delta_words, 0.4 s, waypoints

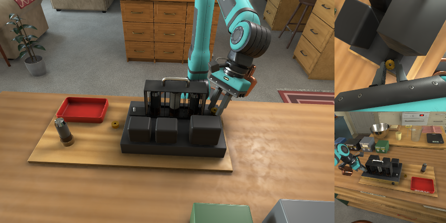R 162 466 523, -30 92 -24, -61 1 79, 22. Base. Camera 547, 1 68 74, 100 -2 0

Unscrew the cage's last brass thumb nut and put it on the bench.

R left 1 away 1 ccw 5 open 13 B500500500
